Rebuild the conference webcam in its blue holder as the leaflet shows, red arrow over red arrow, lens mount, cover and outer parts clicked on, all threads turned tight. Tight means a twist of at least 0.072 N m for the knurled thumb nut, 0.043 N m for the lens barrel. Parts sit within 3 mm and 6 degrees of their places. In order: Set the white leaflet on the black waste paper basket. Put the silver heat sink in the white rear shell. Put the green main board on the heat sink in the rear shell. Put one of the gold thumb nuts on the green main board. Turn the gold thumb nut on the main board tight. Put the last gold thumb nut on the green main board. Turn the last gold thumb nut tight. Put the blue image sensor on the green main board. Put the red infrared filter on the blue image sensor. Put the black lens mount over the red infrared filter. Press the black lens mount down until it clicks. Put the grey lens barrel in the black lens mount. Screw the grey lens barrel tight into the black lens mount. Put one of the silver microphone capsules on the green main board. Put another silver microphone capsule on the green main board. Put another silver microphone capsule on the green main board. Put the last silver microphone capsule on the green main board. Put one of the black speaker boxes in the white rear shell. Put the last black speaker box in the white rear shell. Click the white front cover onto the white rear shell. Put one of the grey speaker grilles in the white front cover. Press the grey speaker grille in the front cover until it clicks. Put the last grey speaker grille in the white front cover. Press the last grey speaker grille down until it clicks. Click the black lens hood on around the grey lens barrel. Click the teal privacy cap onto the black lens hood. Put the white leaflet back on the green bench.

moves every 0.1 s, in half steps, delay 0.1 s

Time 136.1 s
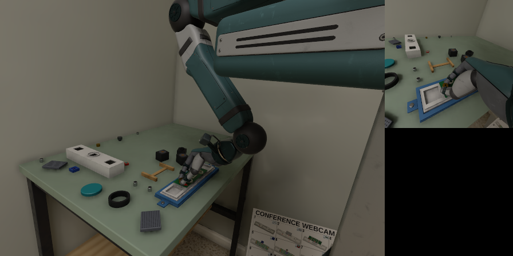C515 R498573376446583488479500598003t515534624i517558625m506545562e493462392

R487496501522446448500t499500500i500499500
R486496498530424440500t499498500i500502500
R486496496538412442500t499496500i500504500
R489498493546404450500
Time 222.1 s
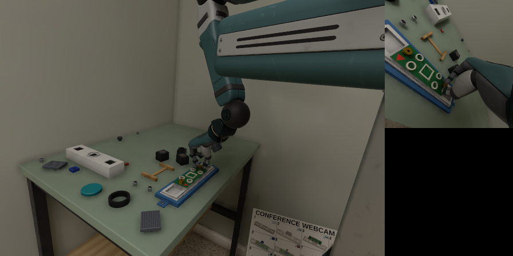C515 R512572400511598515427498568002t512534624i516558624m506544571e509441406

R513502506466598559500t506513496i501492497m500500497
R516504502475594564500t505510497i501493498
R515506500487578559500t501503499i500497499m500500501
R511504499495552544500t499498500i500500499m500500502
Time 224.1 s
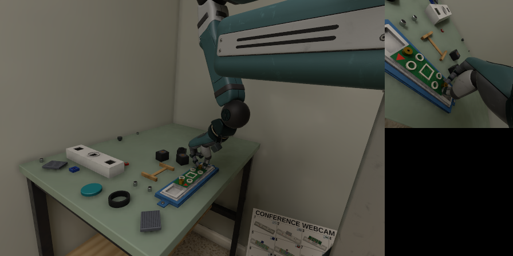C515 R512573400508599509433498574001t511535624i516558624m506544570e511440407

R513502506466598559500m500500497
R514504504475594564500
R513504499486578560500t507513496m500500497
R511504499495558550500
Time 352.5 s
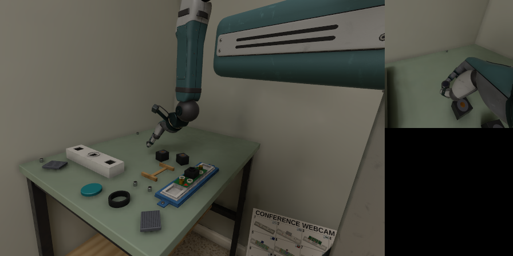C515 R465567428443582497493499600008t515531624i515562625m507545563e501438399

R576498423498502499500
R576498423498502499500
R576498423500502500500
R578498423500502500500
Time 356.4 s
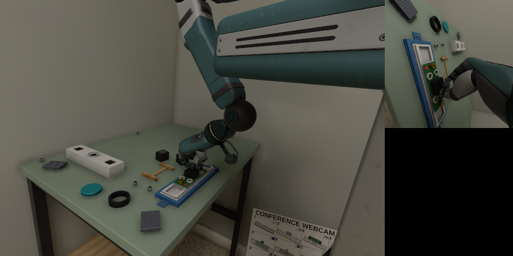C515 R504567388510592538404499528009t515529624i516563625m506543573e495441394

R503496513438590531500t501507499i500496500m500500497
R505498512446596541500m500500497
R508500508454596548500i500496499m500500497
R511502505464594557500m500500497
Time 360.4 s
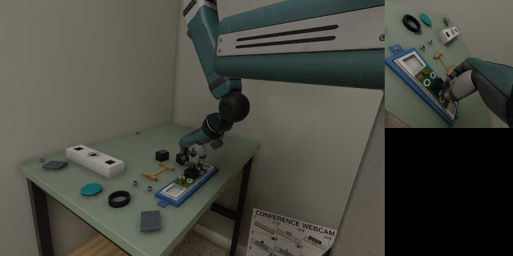C515 R504567388511596527409499540015t515525625i515567625m507543569e498437396

R501504490544452489500t500506500i500496500m500500504
R500502500502500501500t500503499i500498499
R497498510460544510500t500505499i500495499m500500498
R498496514441574521500m500500497
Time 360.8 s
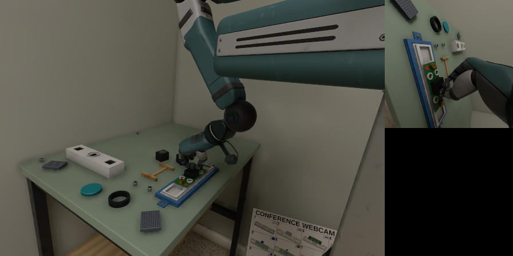C515 R504567387509590543402499522009t515529625i515563625m507543574e494445393

R503496513438590531500t501506499m500500497
R505496512444598541500m500500497
R510498509454598550500i501496499m500500497
R513502506464596559500m500500497
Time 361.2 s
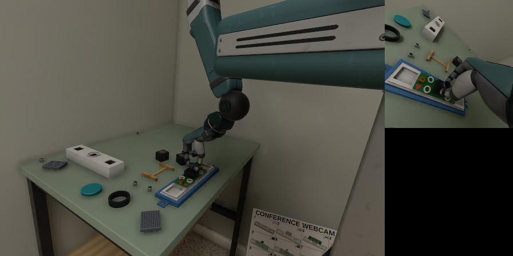C515 R505567388496600498437499578009t514530625i515563625m507544570e500435398

R514504502472588565500t501505499i500497499
R513504499482570561500t501501500i500499500m500500501
R511504499492546547500t500499500i500501500m500500502
R502500501501502502500t500496500i500503500
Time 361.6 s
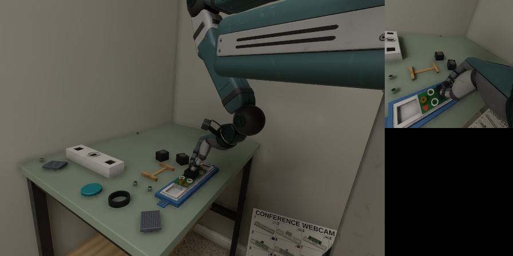C515 R505567388448585497494500600010t514529625i515564625m507543569e504454404

R493498504509458457500t500496500i500504500
R487496503519428437500i500502500
R488496499526414434500i500501500
R489496495534406441500m500500501
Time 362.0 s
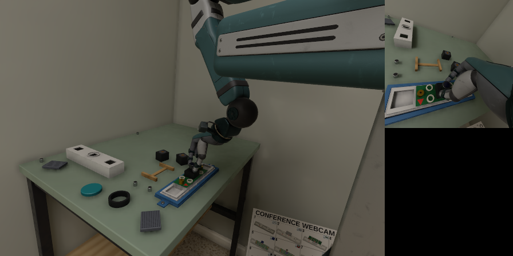C515 R505567388487599494450498587015t514525625i515567625m507544570e502438400

R490498491544404450500t501500500i500501500m500500502
R493500488554404460500
R495502486560410468500t501507500i500496500m499500504
R500504485558428478500
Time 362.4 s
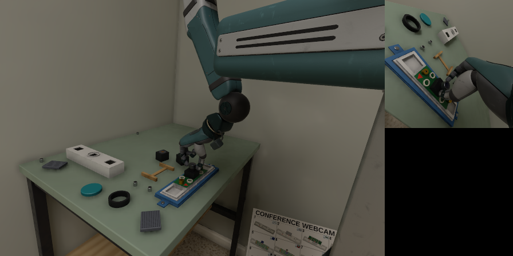C515 R504567388510594534406499533014t515526625i515567625m507543572e496440395

R501504490542452488500i500495500
R500500500500498500500t500503499i500499499
R497498510460544510500t500505498i500496499m500500497
R498496514441574521500
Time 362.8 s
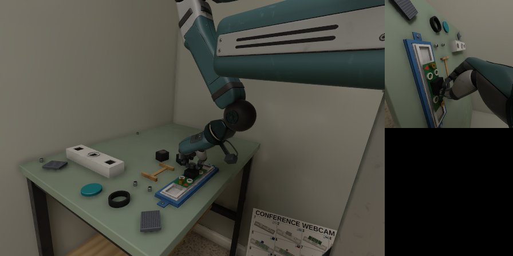C515 R504567388510592538404499528009t515530625i516563625m506543574e495441394

R503496513440590532500t501507498i500496499m500500497
R505498512446596541500m500500497
R510500509454598548500m500500497
R513502506464594557500t502506499m500500497
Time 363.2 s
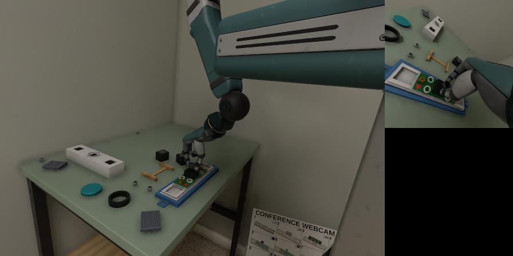C515 R505567388496600499437499578008t514530624i515563625m506544570e500436398

R514504502472588565500m500500497
R513504499484570562500
R511504499492550552500
R506502500496528530500
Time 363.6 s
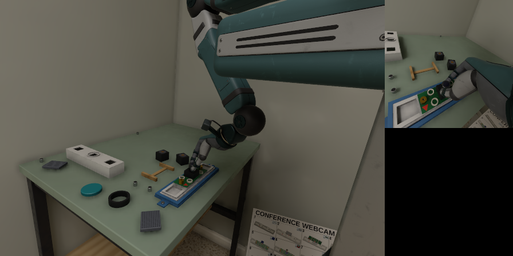C515 R505567388451587496492499600008t515530624i515563625m506544567e504450403

R504502501499510512500
hold
hold
R493498504504474470500t501504499
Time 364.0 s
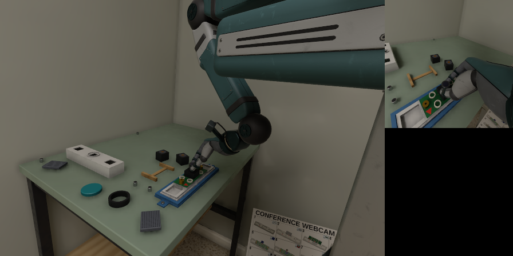C515 R506567388442582500500500600008t515530624i515563625m506544567e505457404

R486496507509446442500t500502500i500499500
R484494504518426432500t499499500i500501500
R485496500526412434500t499498500i500504500
R486496496536404441500t499498500i500504500
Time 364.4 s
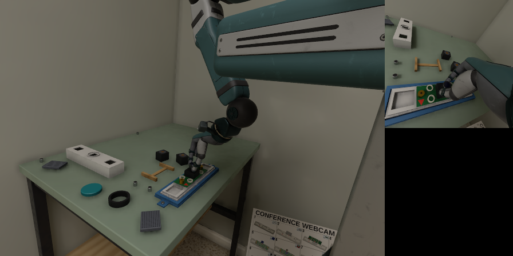C515 R505567389486599494451498587011t515527625i515564625m506544567e502438400

R490498491544402450500i500502500
R493500488553404458500
R495502486559410466500t500503499i500497500m500500508
R499504487558426478500
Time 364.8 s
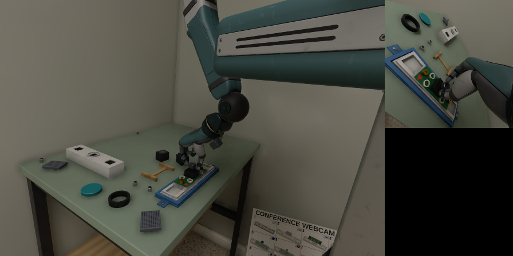C515 R504567388511596527409499541014t515526625i515566625m506544567e498437396

R501504490544450489500m500500506
R500502500502498501500i500501500
R497498510460544510500t500506499i500497499m500500498
R498496514440574523500m500500497
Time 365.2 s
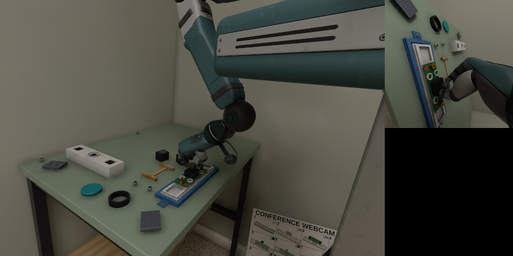C515 R504567388510592538404499528011t515527624i516564625m506543574e495441394

R501496513438590531500m500500497
R505498512444596541500m500500497
R508498508454598550500m500500497
R513500506462598558500t502505499m500500497
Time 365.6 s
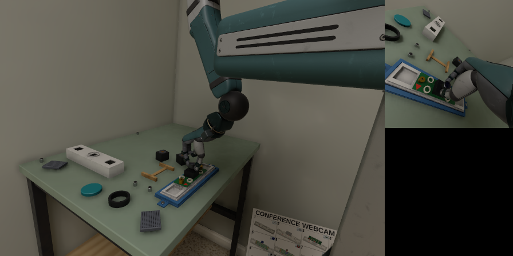C515 R504567388496600499437498577009t514529624i515562624m506544570e500436398

R515504504470590565500t501503499
R514506502482572561500t500501500i500499500m500500501
R511504499492546547500t500498500i500501500m500500502
R500500500501502502500t500498500i500502500
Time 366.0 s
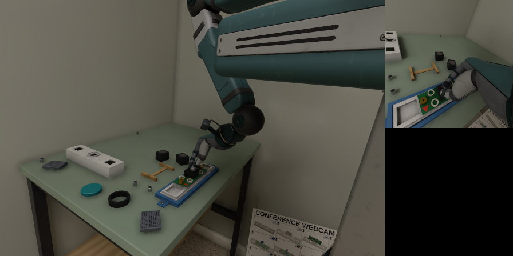C515 R505567388451587496492500600010t513528624i515563625m507543569e504449403

R493498504509458459500
R489496503519428437500t500499500
R488496499526412434500
R489496495534406441500
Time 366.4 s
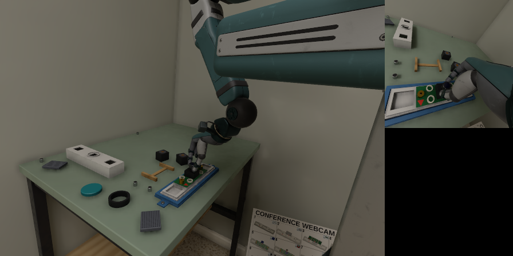C515 R505567389480598493458498591013t514526624i516564624m507544570e503442402

R490498491544404450500
R493500488554404459500
R496502484561410466500t502506500i500498501m500500504
R500504485556428478500t502501500
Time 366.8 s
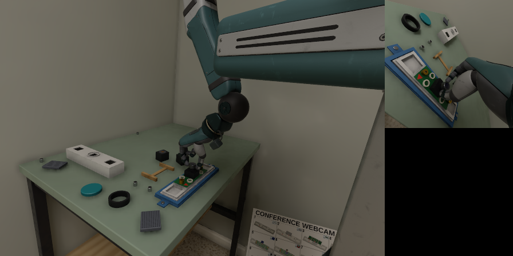C515 R504567388510594533406499533012t514527624i516564625m507543571e496440395

R501504490544452489500t501500500i500497501
R500500500502498501500t500504499i500499499
R497498510460544510500t500507499i500498499m500500497
R498496514441574521500t500509499i500496499
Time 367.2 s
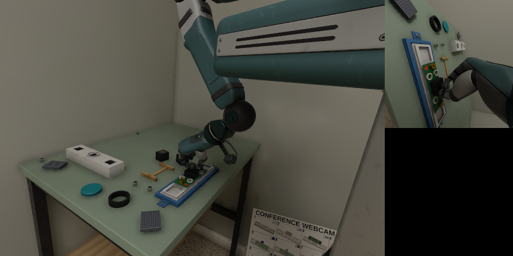C515 R504567388510592538404499528010t515528624i516562625m507544573e495441394

R503496513438590531500m500500497
R505498512446596541500m500500497
R508500508454598550500m500500497
R511502505462596558500t503506499m500500497
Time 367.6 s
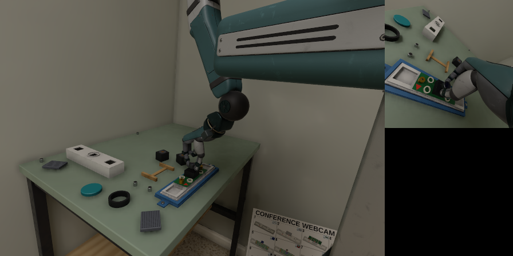C515 R504567388491600496444498583009t513529625i515562625m507544569e502437399

R514504504470590565500m500500497
R514506502483572564500
R513506499492552554500
R509504498496528532500
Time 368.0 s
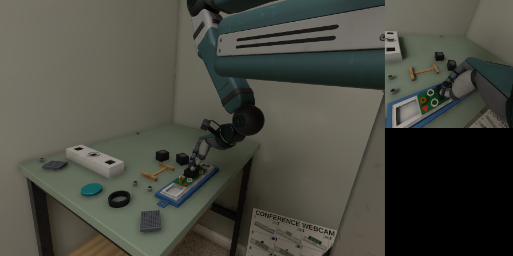C515 R505567388451587496491499600009t515529625i515562625m507544567e504449403

R504502501499510512500
hold
hold
R493498502504474470500t501505499i501497499
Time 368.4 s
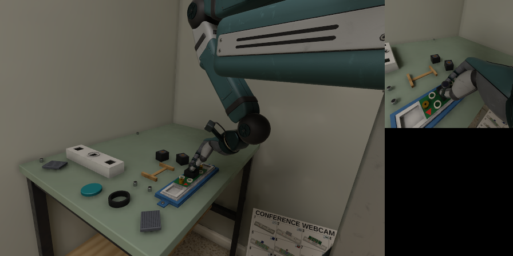C515 R505567389443582500500500600009t515529625i515562625m507544566e505457404

R489496503509446442500t500502500i500499500
R485494502517426434500t500499500i500501500
R486496498526412434500t499497500i499504500
R487496494537404439500t499495500i499506500
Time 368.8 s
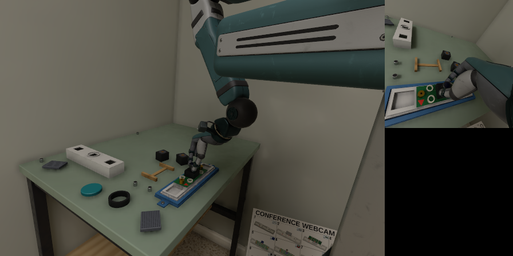C515 R505567389480598493459498591011t516527625i515562625m507544566e503442402

R490498491544402450500i500505500
R493502488553406458500t500498500
R495504486558410468500t500508499i500495500m499500508
R500504485558426478500t501509498i501495499m499500507
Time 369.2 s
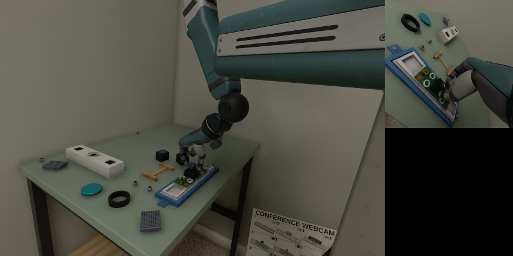C515 R504567388510596527409499541017t515524625i515567625m507544566e498437396

R503502490544452489500t500507499i500496500m500500506
R500500500502500501500i500498499
R497498510460544510500t500505499i500497499m500500498
R498496514441574521500m500500497
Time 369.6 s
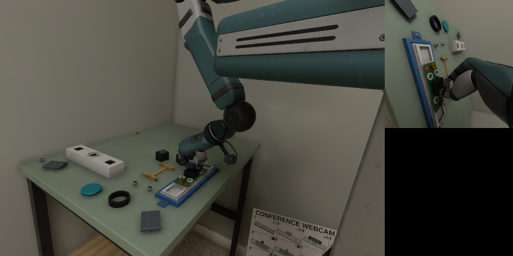C515 R504567388509590543402499522009t515529625i515563625m507543574e494445394

R501496513438590531500t501506498i500497499m500500497
R505498512444598541500m500500497
R508498510454600550500t502506499m500500497
R511500505464596559500m500500497
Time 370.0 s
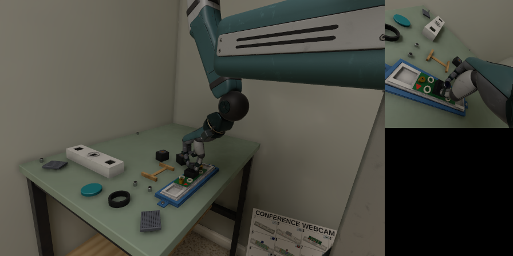C515 R504567388496600499437499578009t514529624i515562625m506544570e500436398

R516504502472590565500t501504500i500498500
R515506500482572561500t500501500i500499500m500500501
R511504499492546547500t500499500i500501500m500500502
R500500500501502502500t500498500i500502500
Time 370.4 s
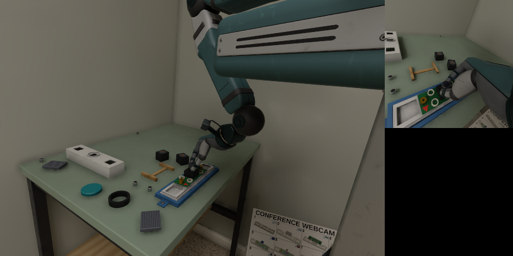C515 R505567388451587496492500600009t514529625i515563625m507544568e504450403

R493498504509458457500
R487496503519428437500
R488496499526412434500t500500499
R489496495534406441500
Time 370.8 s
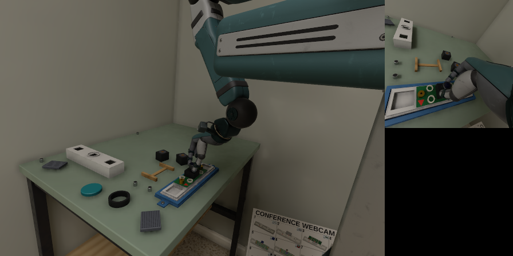C515 R504567389486599494451498587013t514526625i515565625m507544569e502439400

R490498491544402450500
R493500488553404458500
R497502487559410466500t501504500i500497500m500500505
R499504487558426478500t501502500i500499500
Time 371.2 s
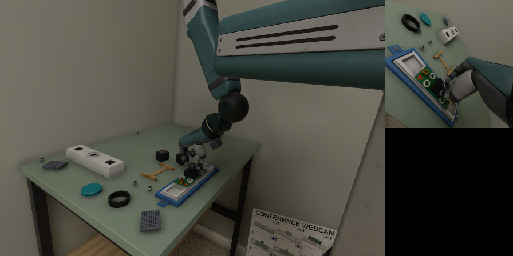C515 R504567388511594533406499533012t514526624i515564625m507543570e496439395

R501504490544452489500t501504499i500497499m500500501
R500502500502498501500m500500497
R497498510460544510500t500505499i500497499
R498496514440576523500m500500497
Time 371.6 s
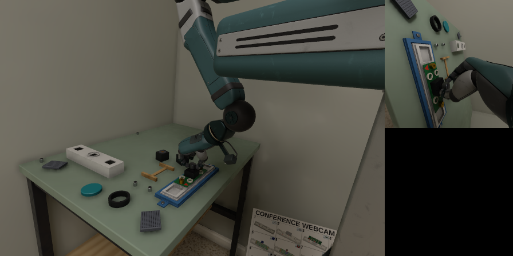C515 R504567388509590543402499522010t515528624i516562624m507544571e494445393

R503496513438590531500m500500497
R505496512446596541500m500500497
R508498508454598550500t502505499m500500497
R513502506462596558500
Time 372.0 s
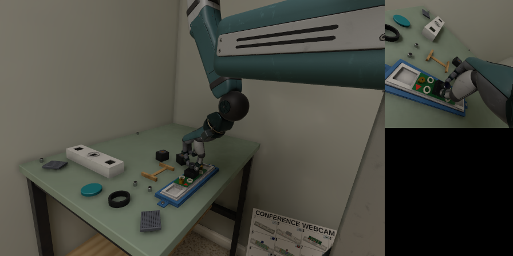C515 R504567388491599496445498583010t514528624i515562624m507544567e502437399

R516504502470588565500
R515504500484570562500
R511504499492550552500
R506504500496528530500t501504500
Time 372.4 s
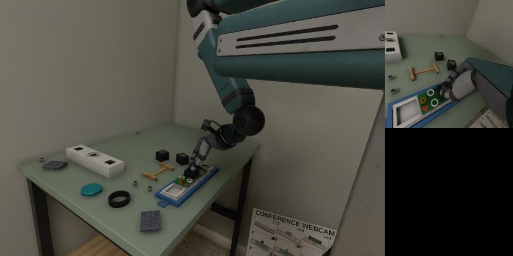C515 R505567388447585498495500600009t515528624i515562624m507544566e504454404

hold
hold
Rt501504499
R499500502501496496500t501503499i500498500
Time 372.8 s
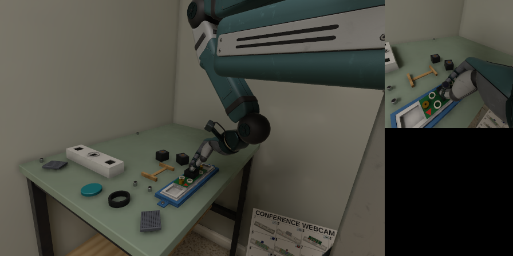C515 R505567388443582500500500600010t515528624i515562624m507544566e505457404

R493498502505474472500t500501500i500499500
R489496503510448447500t500499500i500501500
R487496503517426434500t499498500i500503500
R488496499526412432500
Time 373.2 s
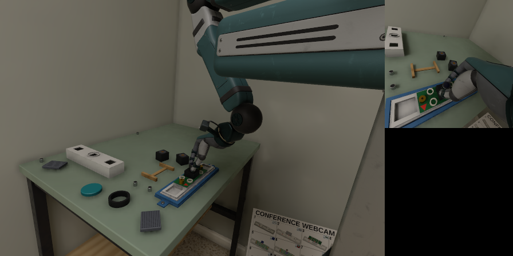C515 R505567389474596493466498594012t515526624i516563624m507544566e503442402

R489496493534406441500i500501500
R490498489542404449500
R493502488553404458500i500501500m500500502
R495502486561408466500t501506500i500498501m499500508
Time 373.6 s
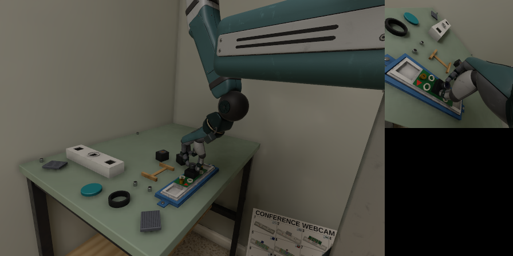C515 R504567388510597520412499548013t515526624i516564625m507544566e498437396

R499504487558426478500
R501504490544452489500t500502500
R498500499502500501500t500503499i500499499
R497498510460544512500t500505498i500497498m500500497
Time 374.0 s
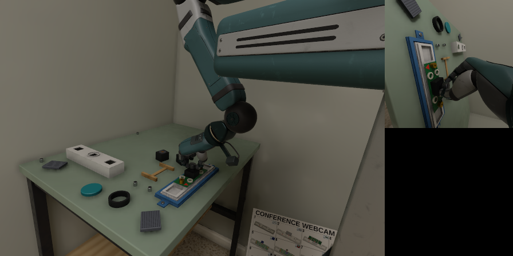C515 R504567387507586551401500514010t515528625i516563626m506543574e493446393

R498496514441574521500
R503496513438590531500t501507499i500497500
R505498512444598541500m500500497
R508500508454598550500m500500497
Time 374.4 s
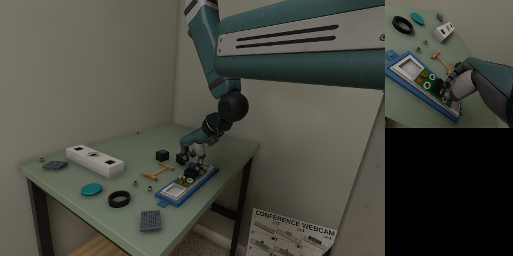C515 R504567388505600508424499565009t514529624i515562625m506544571e499436397

R511502507464596559500m500500497
R515504504470590565500t501504499
R515504500481574563500t500501500i500499500m500500501
R511504499492548547500t500499500i500501500
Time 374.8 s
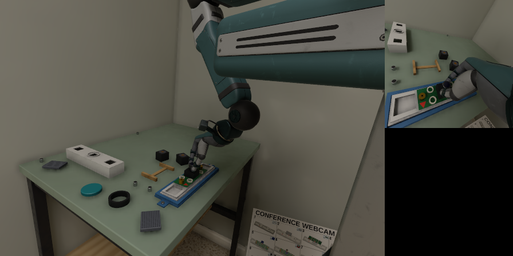C515 R505567388455589495487500599009t514529624i515562625m506544568e504450403

R502500501501502502500t500497500i500503500
R493498504509458459500t501496500i500504500
R487496503519428437500t500497500
R488496499526414434500
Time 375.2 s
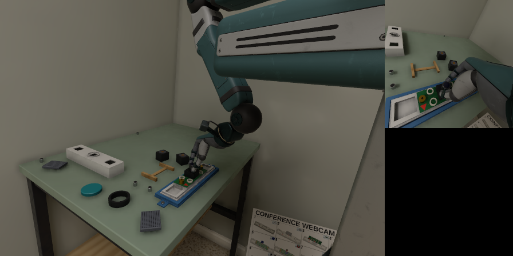C515 R505568389467594493474498596014t514525625i515565626m506544569e504447403

R489496495534408441500i500501500m500500501
R490498491542404449500t501501500i500501500m500500502
R493500488554404459500m500500502
R495502486560410468500t501506500i500495500m500500504
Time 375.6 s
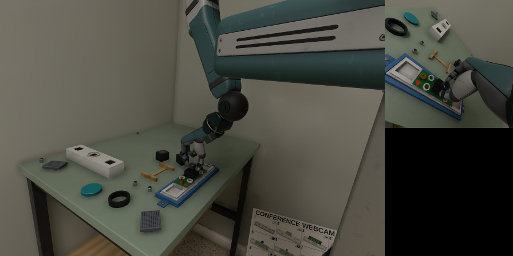C515 R504567388510597521412498548015t514525625i516567626m506544571e498437396

R500504485558426478500t501506500
R501504490544452489500i500495500
R500500500502498501500t500504499i500498499m499500500
R497498510460544510500t500505498i500497498m500500497
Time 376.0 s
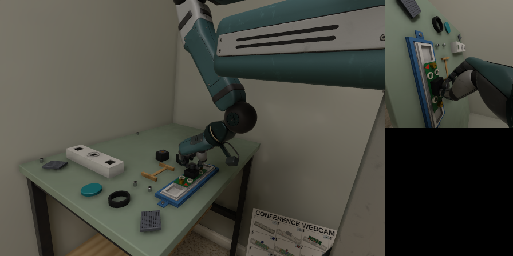C515 R504567387507586551401499514010t515528625i516563626m506544574e493446393

R498496514441574521500t501508498i501494498
R503496513438590531500i500495499m501500497
R505498512444598541500m500500497
R508498510454598550500m500500497
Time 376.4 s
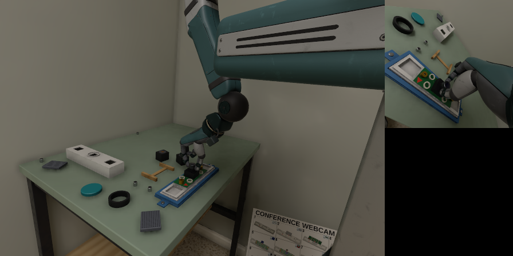C515 R504567388501600503430499571009t514529624i515561625m507544570e500436398

R511502507464596559500m500500497
R516504502470590565500m500500497
R515504500481574563500
R511506499490552553500
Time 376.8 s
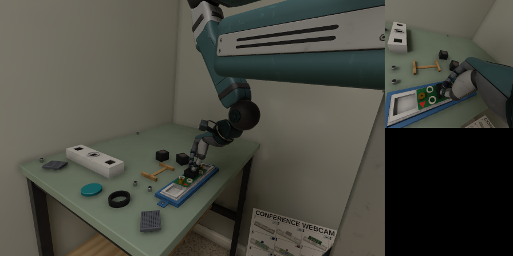C515 R505567388460592493482499598009t514529624i515562625m507544567e503445402

R506504500496528532500
R504502501
hold
hold
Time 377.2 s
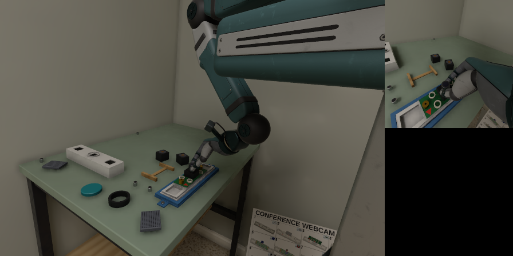C515 R505568388443582500500500600009t514529624i515562625m507544566e505457404

R493498502505474472500t501504499i500498499
R488496505511446443500t499500500i500501500
R485494502518426432500t500498500i500502500
R486496498526412434500t500496500i500504500
